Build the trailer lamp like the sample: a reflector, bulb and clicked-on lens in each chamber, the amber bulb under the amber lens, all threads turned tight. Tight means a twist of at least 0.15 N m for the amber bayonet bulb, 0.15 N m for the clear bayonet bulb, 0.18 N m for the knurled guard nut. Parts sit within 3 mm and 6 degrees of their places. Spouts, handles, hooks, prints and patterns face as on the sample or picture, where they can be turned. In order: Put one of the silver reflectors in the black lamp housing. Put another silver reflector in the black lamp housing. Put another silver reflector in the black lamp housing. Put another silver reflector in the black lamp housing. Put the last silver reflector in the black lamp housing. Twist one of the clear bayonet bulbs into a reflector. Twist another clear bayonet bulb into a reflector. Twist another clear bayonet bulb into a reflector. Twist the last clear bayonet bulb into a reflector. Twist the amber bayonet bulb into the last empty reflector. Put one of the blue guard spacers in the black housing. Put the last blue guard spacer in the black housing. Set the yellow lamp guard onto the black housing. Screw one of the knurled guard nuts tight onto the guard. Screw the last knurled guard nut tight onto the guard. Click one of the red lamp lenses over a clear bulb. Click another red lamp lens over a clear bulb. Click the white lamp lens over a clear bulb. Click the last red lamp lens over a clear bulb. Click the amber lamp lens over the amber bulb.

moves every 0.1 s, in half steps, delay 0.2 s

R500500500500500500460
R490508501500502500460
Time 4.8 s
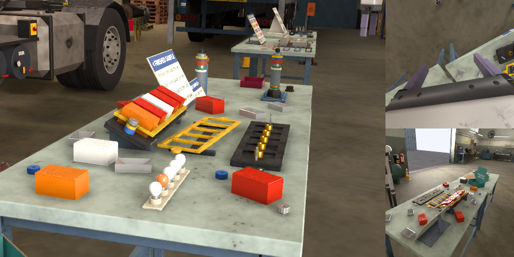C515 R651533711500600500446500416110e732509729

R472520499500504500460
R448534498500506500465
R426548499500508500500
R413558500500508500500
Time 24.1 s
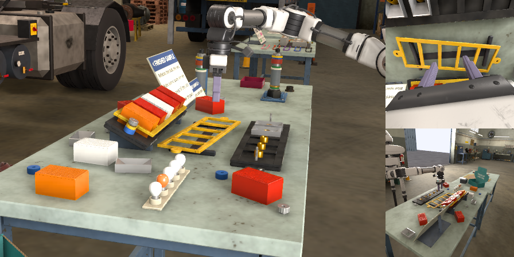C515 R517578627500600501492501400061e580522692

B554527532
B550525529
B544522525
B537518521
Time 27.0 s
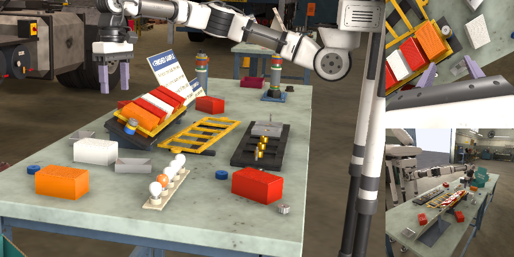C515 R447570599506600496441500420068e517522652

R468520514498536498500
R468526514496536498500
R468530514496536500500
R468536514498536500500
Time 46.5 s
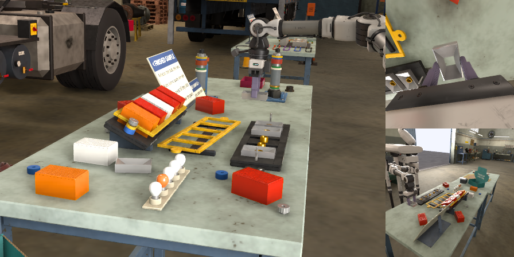C515 R557589702500600500525500597049e636525658

hold
hold
R500500480
R499500458
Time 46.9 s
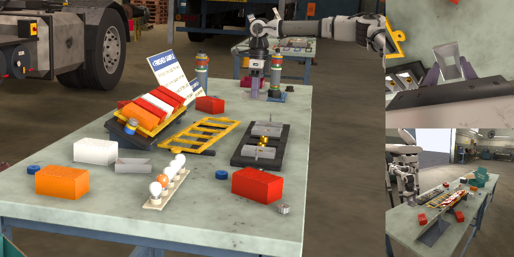C515 R557589702500600500525500597049e635525658

R498498429
R499498409
R500500399
R500500395
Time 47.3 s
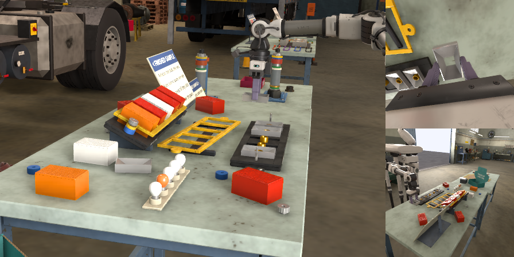C515 R557589691500600501525499597049e639523657

R500500395
R498502395498498500500
R498506395e506504501
R498506395e501520506
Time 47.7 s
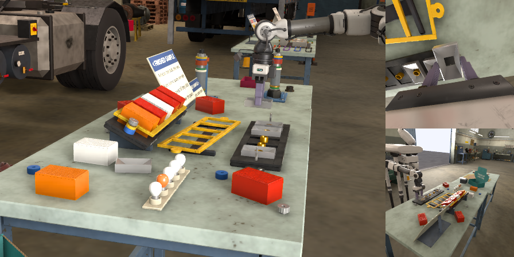C515 R556589668500600501525499597049e644518655

R498510397e493514505
R498512397
R498516397
R498520399
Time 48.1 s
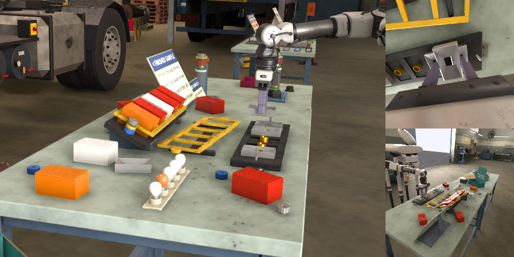C515 R555591645500600500524500597049e645519655

R499520407
R499518419
R499514439
R499510460
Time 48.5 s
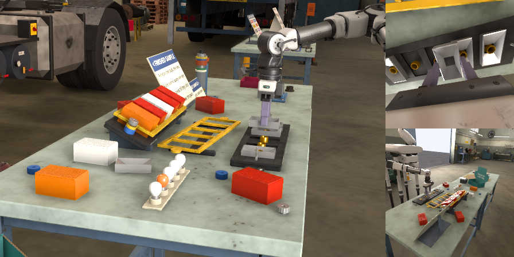C515 R555594624500600500524500597049e639518655

R500504482
hold
R500500500
hold
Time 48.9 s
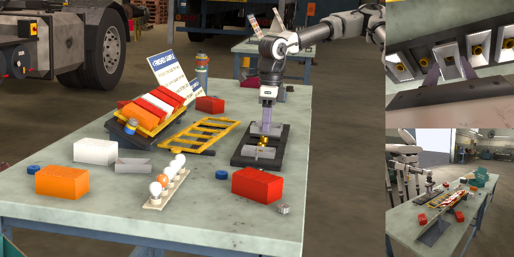C515 R555596617500600500524500597049e634517655

hold
R496506502
R494512501500498498500
R496518502
R498520500
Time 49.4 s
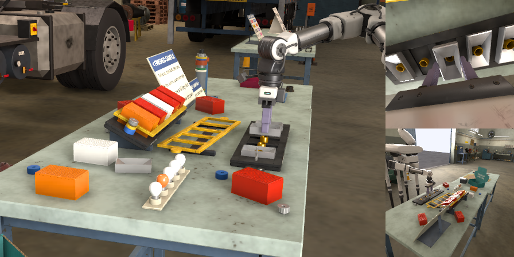C515 R554597617500600500524500597049e633518656

R500524500
R500524500
R500518500
R500508500500502500512
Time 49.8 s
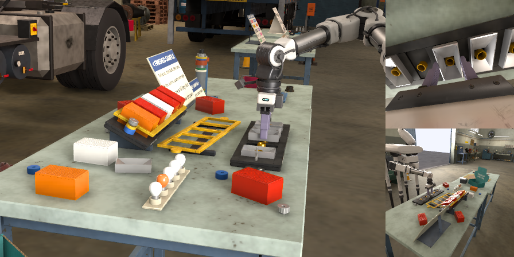C515 R554602617501600500523500597049e631520656

hold
R502502500500500500500
hold
hold
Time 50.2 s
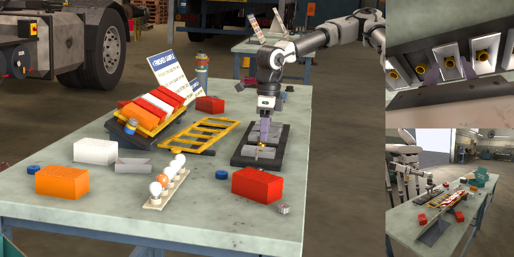C515 R554603617500600500524500597049e631521656

hold
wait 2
R498480500
R493462495500500500507
R467466476500496500500
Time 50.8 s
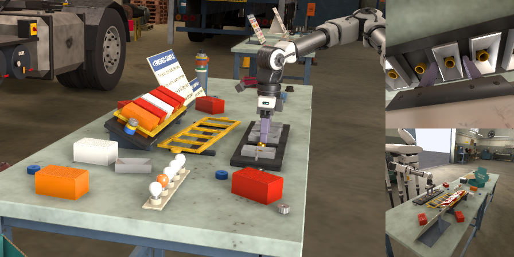C515 R554604617500600500523500597061e631521657

R437482454500494500500
R418494442500492500500
R413498437500492500500
R413500435500492500500
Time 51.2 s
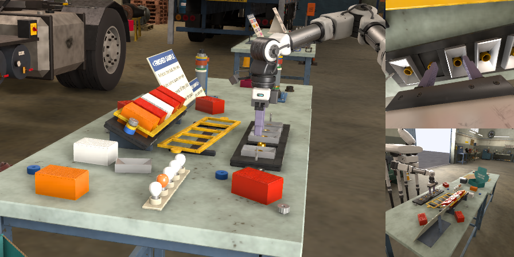C515 R547597612500600500521500598065e623518655

R411500435500492500500
R411500435500492502500
R411500435500492502500
R411500437500492502500
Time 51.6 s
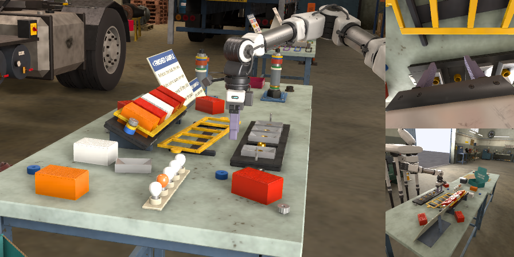C515 R530597600501600500516500599068e599520649

R411500437500492502500
R411500437500492502500
R411500435500492502500
R411500435500492502500
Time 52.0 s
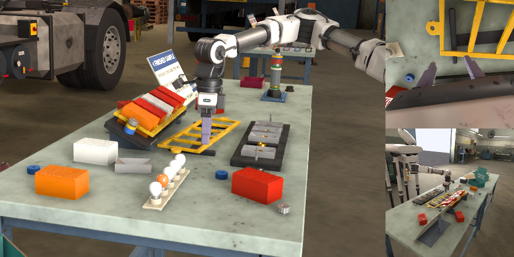C515 R508597585501600500509500600068e579523638

R411500437498492500500
R411500437498492500500
R413502437500492502500
R418502442502492502500
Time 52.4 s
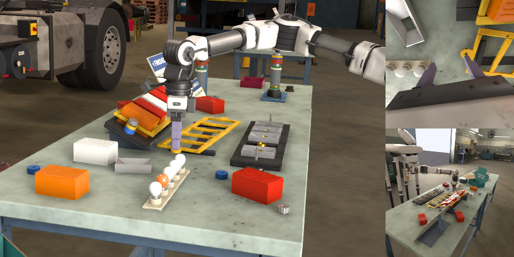C515 R488598571501600500503500600068e562528621

R425500449500492502500
R444500461
R463500475500498502500
R481500490500498502500
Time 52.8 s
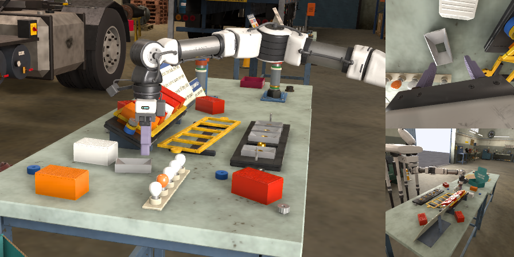C515 R470598559501600500497500600068e550533600

hold
hold
R500498502
hold
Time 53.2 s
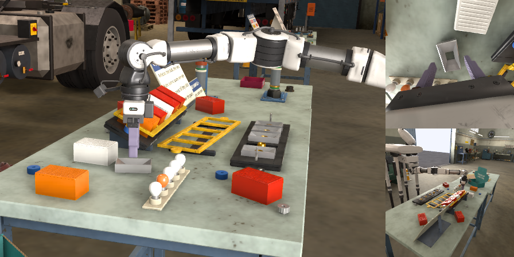C515 R465598555501600500496500600068e547535592

hold
R500512500
R500524500
R500532500
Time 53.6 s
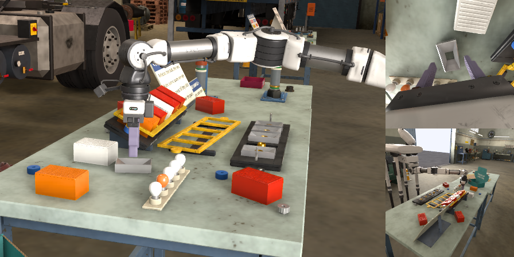C515 R465598555500600500496500600068e547535593

R500532500
R500530500
R500524500
R500512500
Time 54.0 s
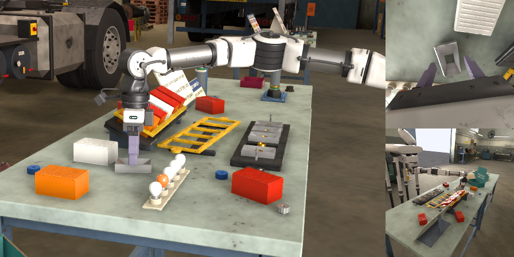C515 R465603555500600500496500600068e547538593

hold
hold
R500500500502502500478
hold
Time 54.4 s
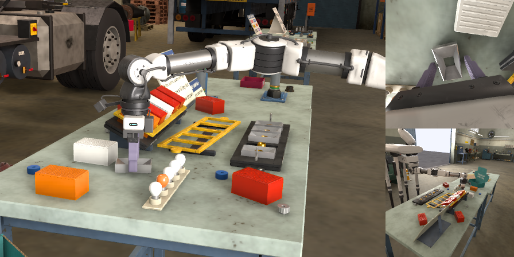C515 R465607555500600500496500600068e547539593

R500500498500500500500
R500500500
hold
hold
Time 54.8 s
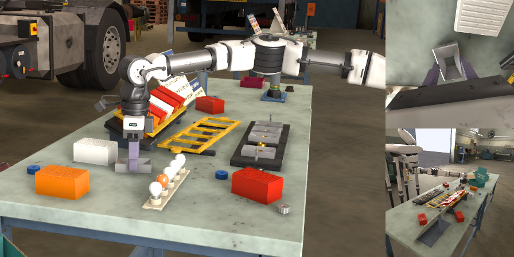C515 R465607555500600500496500600049e547539593

R500500500500500500496
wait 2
R502480500
R509460505
R536456520500504500500
R566464536500506500500
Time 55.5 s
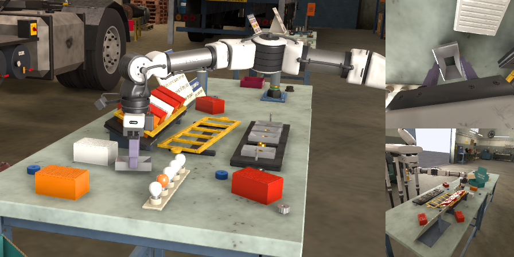C515 R466604555500600500496500600049e547538593

R585470548500508500500
R593472551500508498500
R597474552500510498500
R597476552500510498500
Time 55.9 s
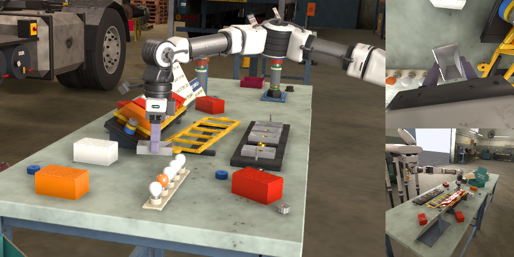C515 R480597563499600500501500600049e554530609

R596480554498510498500
R596484554498510498500e574478573
R596492554500508498500e578484570
R597498552500508498500
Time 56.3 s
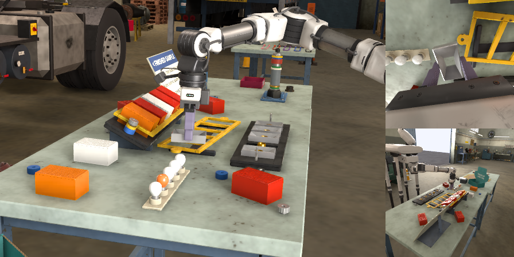C515 R501592574499600500508500600049e569522628

R597504552500510498500
R596510554500510498500
R596514554500510498500
R594516553500510500500
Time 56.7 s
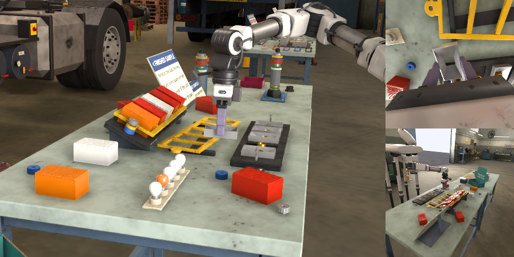C515 R522591585499600500515500599049e587518642

R589516549500508500500
R579514544500506498500
R559510531500506498500
R538508521
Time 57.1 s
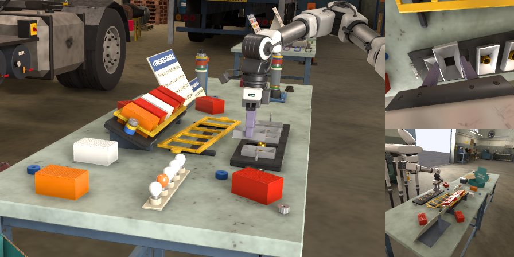C515 R540594595499600500521500598049e608517651

R519504510
hold
R500500500
hold
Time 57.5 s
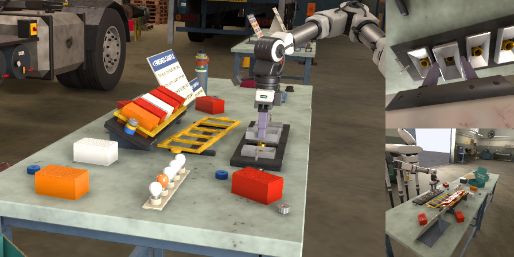C515 R549596599500600500523500597049e618516654

R500502500
R500508500
R500516500500502498500
R500520500
R500520500500500500500
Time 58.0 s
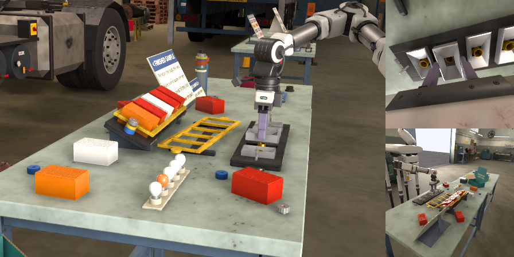C515 R549597599500600500524500597049e618517654

R500522500
R500524500
R500518500
R500508500500500500512
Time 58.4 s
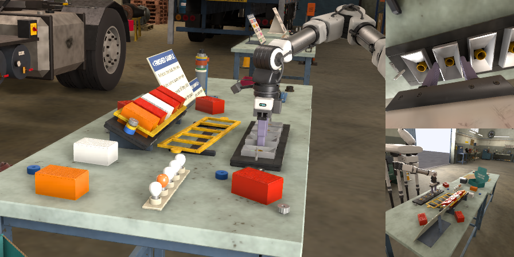C515 R549602599501600500524500597049e616519654

R500502500
hold
hold
hold
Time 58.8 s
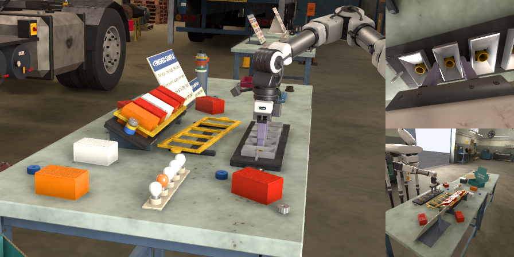C515 R549603599500600500524500597049e616520654

hold
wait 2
R500482500
R496466496500498500483
R478466477500492500500
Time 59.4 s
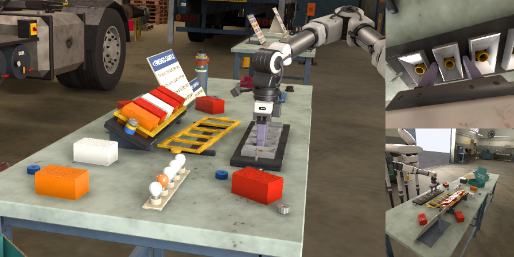C515 R549603599501600500524500597061e616520654

R457474455500484500500
R443482439500478500500
R435488432500474500500
R432492428500474502500
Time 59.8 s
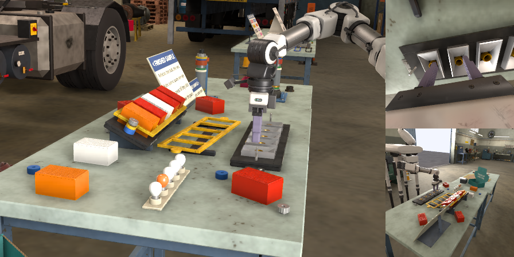C515 R543597593501600500516500599054e610517652

R432492428500474502500
R432492428500474500500
R432492426498474500500
R432494426498474502500
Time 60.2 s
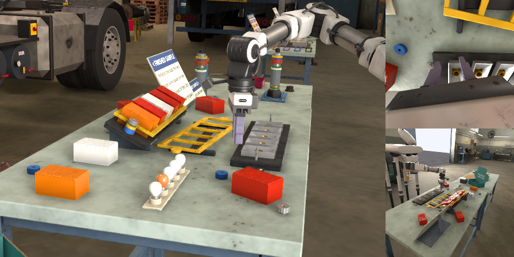C515 R528595578501600501496499600044e590518644

R432494428500472502500
R432492428500472502500
R432490428500474502500
R432492428500474502500
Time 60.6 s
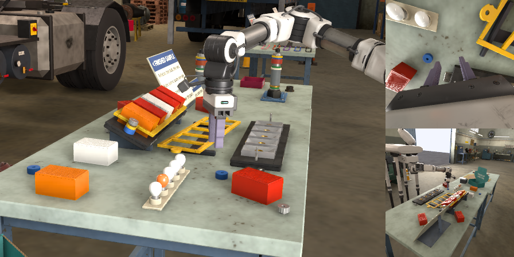C515 R515594564501600500478500598044e572521631

R434492428500474502500
R439494434500476502500
R446494443500480502500
R460496459500486500500
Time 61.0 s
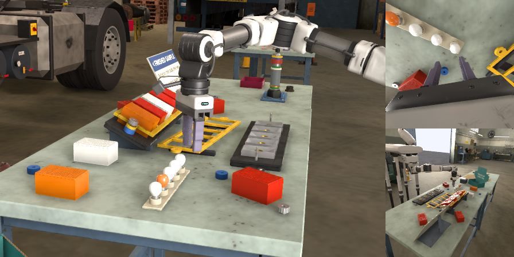C515 R498592546500600500457500590044e559524615

R475496475500490500500
R487498488
hold
hold
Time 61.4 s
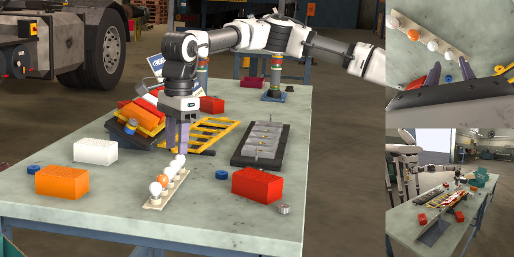C515 R490591539501600500448500585044e552526604

R500514500
R498528500
R498536498
R500536500
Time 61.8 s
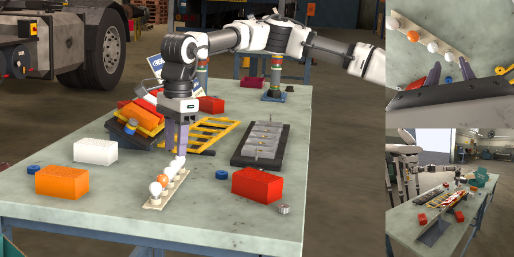C515 R490593538500600500448500585044e552527603

R500534500
R500528500
R500516500
hold
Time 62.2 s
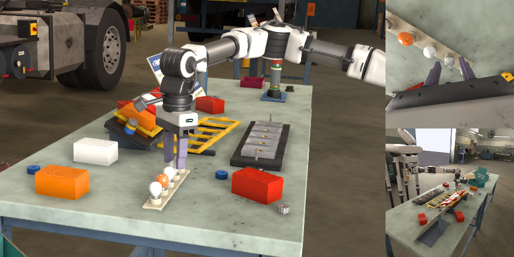C515 R490600538500600500448500585044e551531603

hold
R500500500498500502477
hold
R500500500500500500500
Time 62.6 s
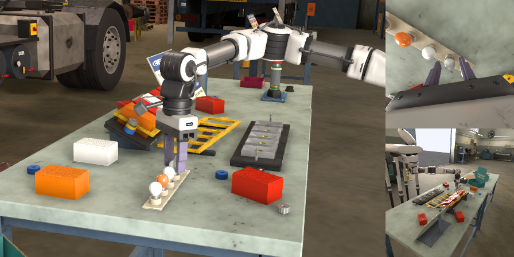C515 R490602538500600500448500585044e551532603

hold
hold
hold
R500500500500500500494
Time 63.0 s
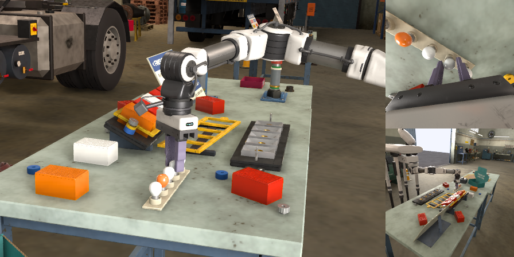C515 R490602538500600500448500585025e551532604

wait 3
R500482500
R502462502
R512448518
R524446535
